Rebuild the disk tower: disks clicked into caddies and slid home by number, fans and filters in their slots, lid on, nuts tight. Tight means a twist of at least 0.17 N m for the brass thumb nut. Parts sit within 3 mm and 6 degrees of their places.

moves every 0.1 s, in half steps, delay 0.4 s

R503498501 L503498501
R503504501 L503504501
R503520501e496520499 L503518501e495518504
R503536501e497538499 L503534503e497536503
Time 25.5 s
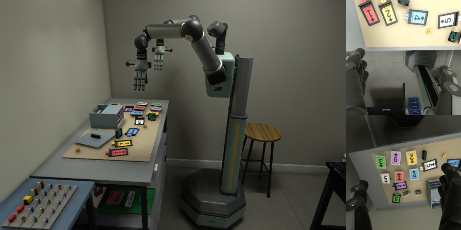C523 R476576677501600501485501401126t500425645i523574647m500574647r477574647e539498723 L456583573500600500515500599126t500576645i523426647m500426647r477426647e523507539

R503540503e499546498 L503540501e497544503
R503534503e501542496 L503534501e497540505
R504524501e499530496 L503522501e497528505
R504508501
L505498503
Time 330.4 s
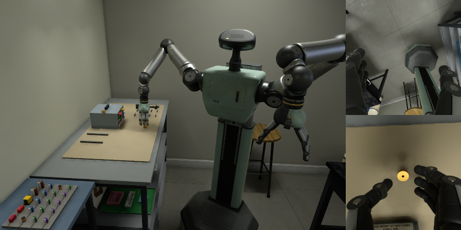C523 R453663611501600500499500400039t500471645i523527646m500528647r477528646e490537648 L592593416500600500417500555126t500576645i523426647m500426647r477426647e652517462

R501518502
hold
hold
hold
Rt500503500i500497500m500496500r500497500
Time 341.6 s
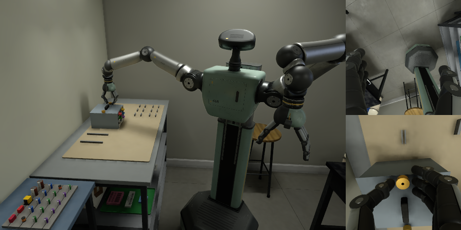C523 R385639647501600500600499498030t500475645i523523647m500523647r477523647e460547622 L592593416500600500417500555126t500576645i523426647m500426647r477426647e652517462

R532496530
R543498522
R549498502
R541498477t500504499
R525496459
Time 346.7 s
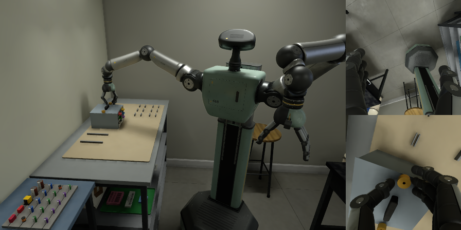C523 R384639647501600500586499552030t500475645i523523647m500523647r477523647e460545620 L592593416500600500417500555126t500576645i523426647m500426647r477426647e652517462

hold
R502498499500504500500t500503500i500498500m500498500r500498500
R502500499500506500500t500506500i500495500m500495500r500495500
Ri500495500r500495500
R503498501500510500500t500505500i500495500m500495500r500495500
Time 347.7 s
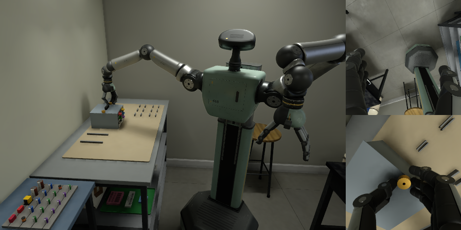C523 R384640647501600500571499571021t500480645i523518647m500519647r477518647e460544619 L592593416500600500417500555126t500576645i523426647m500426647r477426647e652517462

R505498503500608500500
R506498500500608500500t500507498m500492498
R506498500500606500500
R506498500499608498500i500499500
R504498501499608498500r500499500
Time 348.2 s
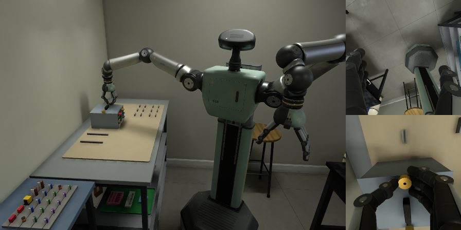C523 R384640647501600499599499486019t500483644i523515646m500520647r477515646e459549622 L592593416500600500417500555126t500576645i523426647m500426647r477426647e652517462

R504498499502608499500i500499500m500492498
R506498498502608499500e495512497
R506498500500608500500e500498500
R504498501500608500500e503494501
R506498498500610500500t500506498m500493498e503496501
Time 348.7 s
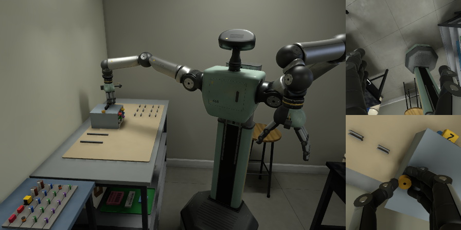C523 R384640648501600499540499408019t500483644i523513645m500520647r477513645e456556623 L592593416500600500417500555126t500576645i523426647m500426647r477426647e652517462

R504498499500608500500t500505499m500493498e503496501
R504498499500610500500i500501500r500501500e500500500
R504498499500608500500t500505499e501502502
R502498499500608500500m500494498e500500500
R502496499500608500500t500504499e499500498
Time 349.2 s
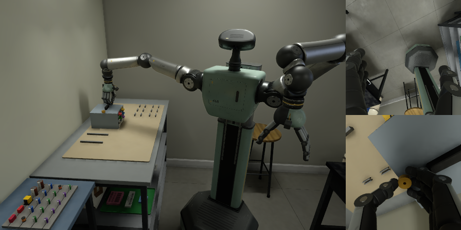C523 R385640647501600500443500418020t500483644i523513645m500520647r477513645e456557623 L592593416500600500417500555126t500576645i523426647m500426647r477426647e652517462

R503496497500608500500t500504499i500501501r500501501e500502500
R501498497500600500500t500503499m500495499e500502500
R502498499500564500500
Rt500503499i500501500m500496499r500501500
R503498503500504500500t500503499
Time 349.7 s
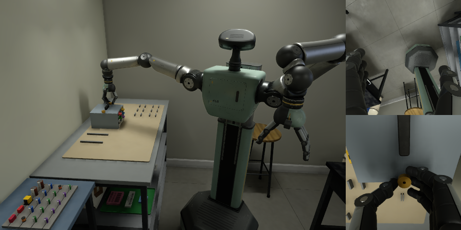C523 R385640647501600499400501507019t500482645i523513645m500519647r477514645e457557623 L592593416500600500417500555126t500576645i523426647m500426647r477426647e652517462

Rt500502499m500496499
hold
Rm500497499
R503496501501496502500t500501500m500499500
R502494499501494502500t500501500m500501500
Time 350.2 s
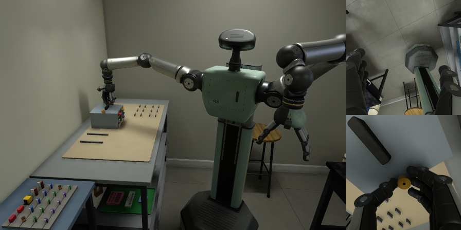C523 R385640647501600499415502553021t500481646i523515646m500520647r477515646e456557623 L592593416500600500417500555126t500576645i523426647m500426647r477426647e652517462

R502494499500494500500t500499500i500501500r500501500
R503496501500490500500m500502500
R503496501500452500500t500499500i500502500m500502500r500502500
R503496501501410502500t500498499i500504500m500504500r500504500
R504498501501390502500t500495499i500506500m500504500r500506500
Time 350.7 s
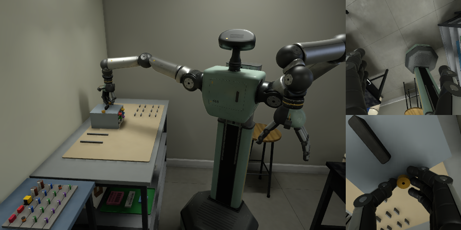C523 R385639647501600499414501550023t500480646i523515646m500520647r477515646e457557623 L592593416500600500417500555126t500576645i523426647m500426647r477426647e652517462

R504498501500388500500m500502500
R503498501500390500500t500498499i500504500m500500499
R502496499500388500500r500502501
R502496499500388500500t500501500
R503496501501388502500
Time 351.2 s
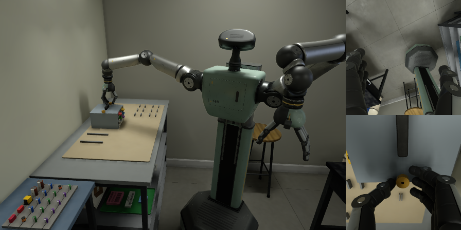C523 R384639647501600499401500485030t500476645i523520646m500524647r477520646e458553623 L592593416500600500417500555126t500576645i523426647m500426647r477426647e652517462

R503498501501388502500
R502498499498388501500
R502498499500390500500
R503498501501388502500
R502496499501388502500
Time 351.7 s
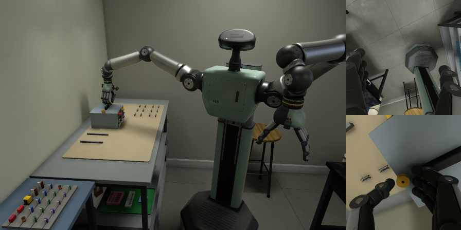C523 R384639647501600500465500406030t500475645i523522646m500523646r477523647e459546621 L592593416500600500417500555126t500576645i523426647m500426647r477426647e652517462

R504496499500390500500
R504498499500388500500
R502498499498396501500
R503498501498436501500
R503498501501478502500
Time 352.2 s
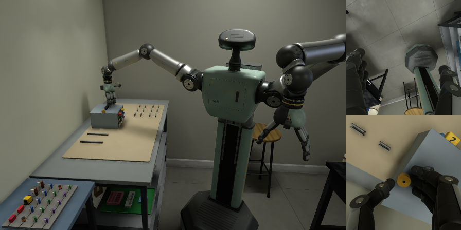C523 R384639647501600500565499424030t500475645i523522646m500523646r477522647e460542618 L592593416500600500417500555126t500576645i523426647m500426647r477426647e652517462

hold
R502496499500500500500
hold
hold
R505500503500504500500t500502500i500499501m500499501r500497500
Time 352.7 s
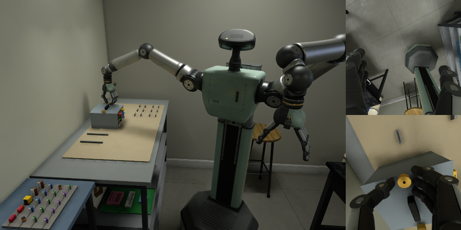C523 R384639647501600500597499475030t500475645i523522646m500523646r477522647e459541615 L592593416500600500417500555126t500576645i523426647m500426647r477426647e652517462

R506502505500506500500t500505500i500496501m500496501r500494500
Rt500509500i500492501m500492501
R501498502500502500500t500510500i500490500m500489500r500494500
Rt500505500i500494500m500493500r500494500
R499496503t500501499i500499499m500496498r500499499
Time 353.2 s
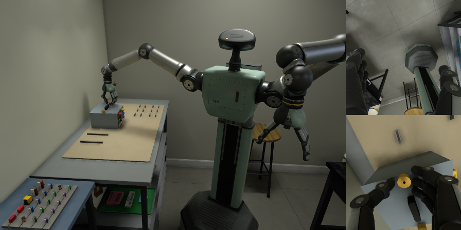C523 R385640647501600500596499473029t500476645i523522647m500523647r477521647e459541615 L592593416500600500417500555126t500576645i523426647m500426647r477426647e652517462

R499498503t500512494i500495497m500490495r500494497
R497498503501506502500t500523488i500489495m500483493r500489495
R499496504501538502500t500528485i500486494m500479491r500486494
R502496506500574500500t500526485i500488495m500475490r500488495
R506496505500590500500t500525486i500492497m500472489r500492497
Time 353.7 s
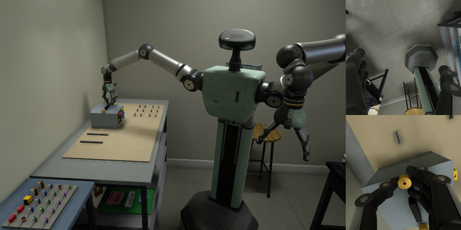C523 R384640648502600500596498472020t500482645i523514647m500520648r477514647e459542615 L592593416500600500417500555126t500576645i523426647m500426647r477426647e652517462

R508494504500592500500t500522487m500470489r500496499e504500505
R509494501501592502500t500521489i500499500r500499500
R508496500501592502500t500519490i500501501m500471490r500501501
R503496497501592502500t500515493m500473491
R499498496500586500500t500513494i500503502m500475492
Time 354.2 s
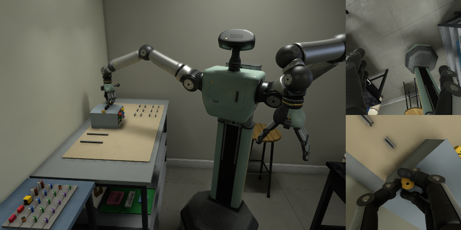C523 R384640649501600499568499427017t500489643i523499640m500524648r477499640e459543618 L592593416500600500417500555126t500576645i523426647m500426647r477426647e652517462

R499500496500552500500t500511495m500472490r500503502
R501500497500520500500t500511496i500503502m500476493r500504502
Rt500510496i500503501m500477493
Rt500510496m500478493r500503501
R502500499501506502500t500508496i500503501m500479493r500503501
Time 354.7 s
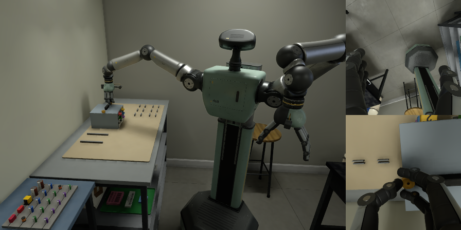C523 R385640649501600499494499400017t500490643i523500641m500525649r477499641e460544620 L592593416500600500417500555126t500576645i523426647m500426647r477426647e652517462

R501500497501542502500t500508497m500480493
R503500497500582500500t500507497i500502501m500477492r500502501
R502500499500600500500t500509497m500477492
R501500502500596500500t500510496m500477492
R504500501500560500500t500512495i500499500r500499500
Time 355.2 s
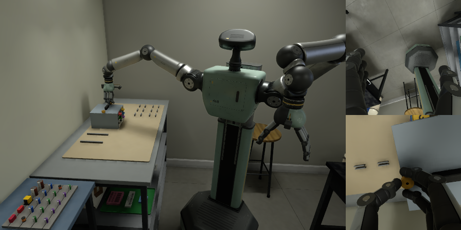C523 R386639649501600500483500401018t500488644i523503643m500524649r477504643e460544621 L592593416500600500417500555126t500576645i523426647m500426647r477426647e652517462

hold
R504498501502504499500t500511495m500481494
hold
hold
R504500499501544502500t500509496i500501500m500481494r500501500
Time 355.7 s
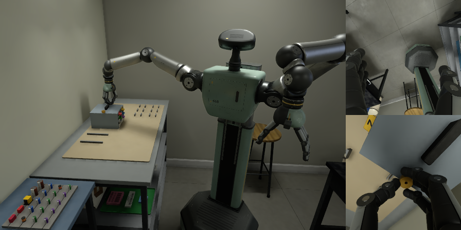C523 R386640648501600499423500436018t500486644i523504644m500522648r477505644e460548624 L592593416500600500417500555126t500576645i523426647m500426647r477426647e652517462

R505500496501588502500t500509497
R506500494498602501500m500478493
R506498492499598498500
R505498496499562498500e492512494
R506498500500522500500t500510496m500482494
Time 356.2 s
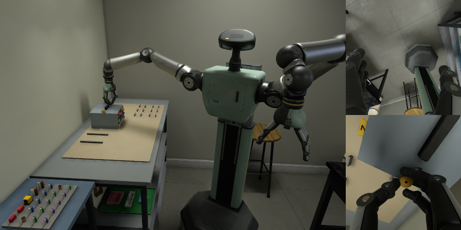C523 R386640648500600500411500455018t500487644i523504643m500522648r477504644e460549624 L592593416500600500417500555126t500576645i523426647m500426647r477426647e652517462

hold
Rt500509496i500501501m500482494r500501501
R504498501500508500500
R504498499500544500500t500508497
R503498497500582500500
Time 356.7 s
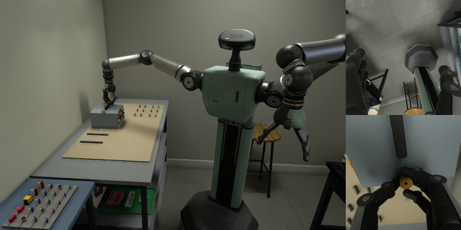C523 R386640647501600499400501509018t500486645i523505644m500522649r477505644e459553625 L592593416500600500417500555126t500576645i523426647m500426647r477426647e652517462

R502498499502600499500m500483494e492516494
R505498503501598497500
R504498501500562500500t500506497i500501500
Rr500501500
Rt500507497
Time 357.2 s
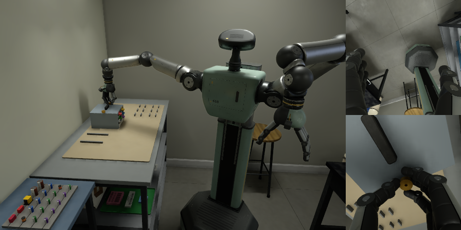C523 R385640645500600499412500548017t500486645i523506644m500521648r477506645e458555625 L592593416500600500417500555126t500576645i523426647m500426647r477426647e652517462

Rt500509497i500499500m500481493r500500499
R506498500500506500500t500513495i500498499m500479492r500498499
R504498499500542500500t500514495i500497499r500497499
R501498497498572501500
R504498501499554498500t500513495m500480493
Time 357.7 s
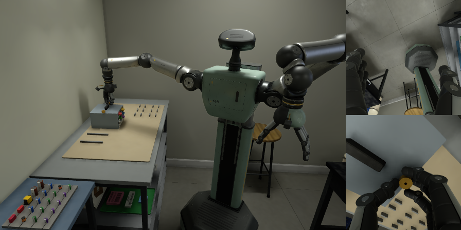C523 R385640646500600500436500577018t500485645i523506644m500521648r477507645e457557625 L592593416500600500417500555126t500576645i523426647m500426647r477426647e652517462

R509498501499522498500t500510496i500501500m500481494
Rt500509496r500501500
Rt500507497i500502501m500482494
Rt500505498m500486496
R507498502500496500500t500502499i500499500m500495499r500500501
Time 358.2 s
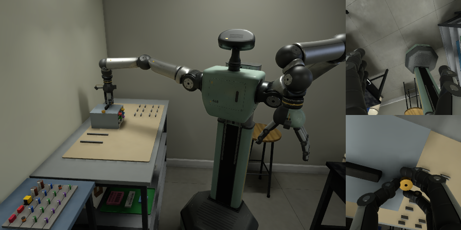C523 R384640646501600500467501594017t500487645i523504644m500521648r477505644e456559623 L592593416500600500417500555126t500576645i523426647m500426647r477426647e652517462

R506498505500492500500t500501500i500499499m500501500r500499500
R504498505t500500499i500500499r500500499
R504496505t500500499m500501500r500501500
R504496505t500500499i500502500m500501500r500502500
R502494508501490502500t500498500i500504501m500503500r500504501
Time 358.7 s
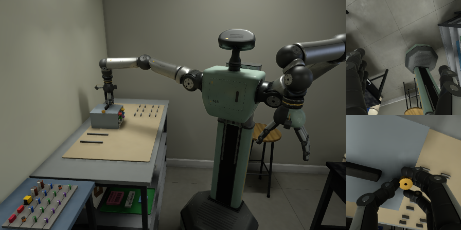C523 R384640646501600499467501594019t500485645i523505644m500522649r477506644e455560623 L592593416500600500417500555126t500576645i523426647m500426647r477426647e652517462

R502494506501452502500t500495499i500511501m500505499r500510501
R503494503500410500500t500492499i500514502m500505498r500514502
R505496503500390500500t500493499i500513502m500502498r500513502e508470500
R504498501500396500500i500509502m500499499
R504496499501436502500t500499500m500498500r500505501
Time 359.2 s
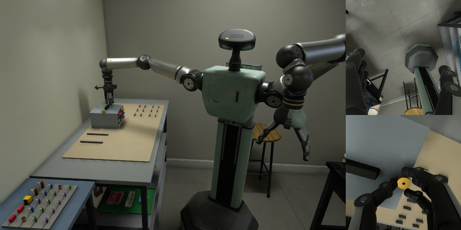C523 R384639647500600499459501591026t500481646i523507644m500524649r477507644e455560622 L592593416500600500417500555126t500576645i523426647m500426647r477426647e652517462

Ri500503501m500497500
Rm500497500
R503498501500500500500t500501500
hold
Rm500499500
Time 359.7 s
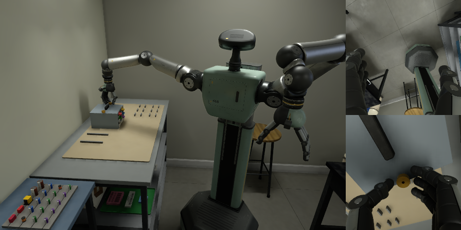C523 R385639647501600500407501536034t500474645i523521646m500526647r477522646e458554623 L592593416500600500417500555126t500576645i523426647m500426647r477426647e652517462

hold
hold
R504498501
R506498500
hold
R504496501
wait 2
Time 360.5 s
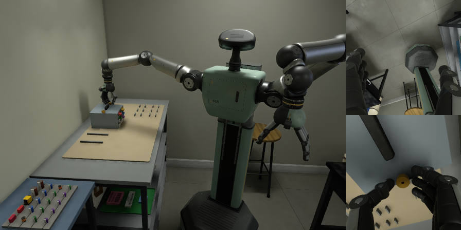C523 R384639647501600500407501536030t500475645i523522647m500523647r477522646e458554623 L592593416500600500417500555126t500576645i523426647m500426647r477426647e652517462

R504500499500504500500t500503500i500496500m500496500r500497500
R504500499500506500500t500506500i500493500m500493500r500494500
R504500499t500510500i500490500m500490500r500490500
R506498498t500510500i500495500m500495500r500495500
Rt500504500i500495500m500500499r500495500
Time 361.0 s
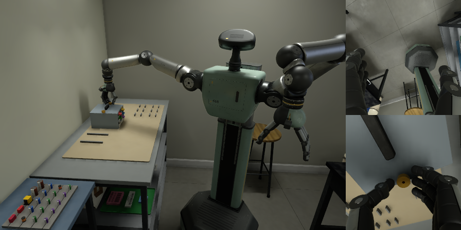C523 R385639647501600500407501536030t500475645i523522647m500523647r477522646e458553624 L592593416500600500417500555126t500576645i523426647m500426647r477426647e652517462

R508498500t500505498i500497499m500494498r500498499
R508500500t500516493i500491497m500486495r500492497
R508498498500502500500t500526485i500486493m500478492r500486494
R508498498500512500500t500528483i500485493m500475490r500485493
R506496498500524500500t500527485i500489495m500473490
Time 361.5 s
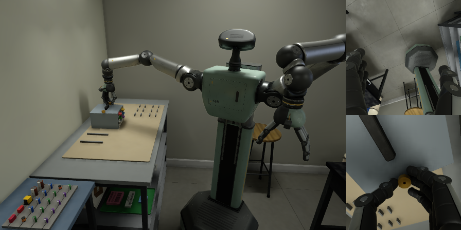C523 R385639647501600500408501538020t500482645i523514647m500520647r477514646e458553624 L592593416500600500417500555126t500576645i523426647m500426647r477426647e652517462

R504496499498532501500t500524486i500495498m500472489r500495498
R502498499500534500500t500522488i500499500m500470489
R501498502500534500500t500520489i500500501m500469488r500500501
R501502504499534498500t500517492i500501501r500501501
R503506501499528498500t500514492i500501501m500475491r500501501
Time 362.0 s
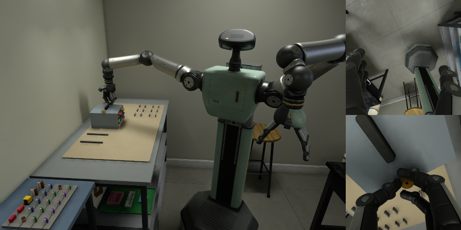C523 R386640646501600500413501550016t500489642i523498640m500523648r477499639e459554625 L592593416500600500417500555126t500576645i523426647m500426647r477426647e652517462

R503506501500520500500t500513494i500501501m500476492r500502501
R503506501500512500500t500511495i500502502m500477493r500502502
Rt500509496i500503502m500478493r500503502
Rt500508497i500503502m500478493r500503502
Rt500506497i500503501m500479493r500503501
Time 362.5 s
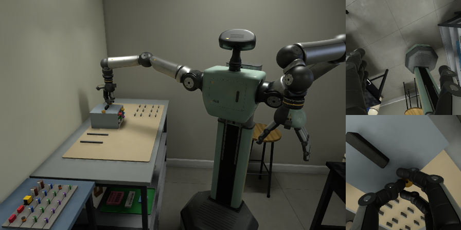C523 R386639646501600499430501572010t500495640i523498640m500523649r477499640e457556624 L592593416500600500417500555126t500576645i523426647m500426647r477426647e652517462

Rt500505498i500503501m500480494r500503501
R503508503500498500500t500499500i500507502m500485495r500507502
R501506504500494500500t500487503i500516503m500495497r500515503
R499506504t500480505i500522504m500502498r500521504
R501506504t500478505i500519502m500503498
R503502501t500476505m500505499r500511501
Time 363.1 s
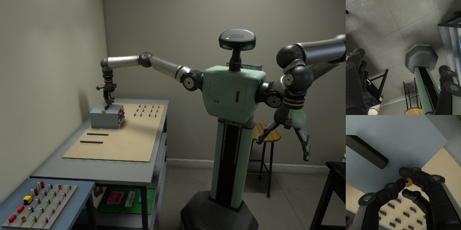C523 R386638646501600499432501574011t500494640i523502643m500523649r477503643e457556624 L593593416500600500417500555126t500576645i523426647m500426647r477426647e652517462

R501496502t500479504i500505500m500503500
R504466501t500493501m500501500
R514446498t500501500
R528452489e527456521
R540468486t500504500e543452539
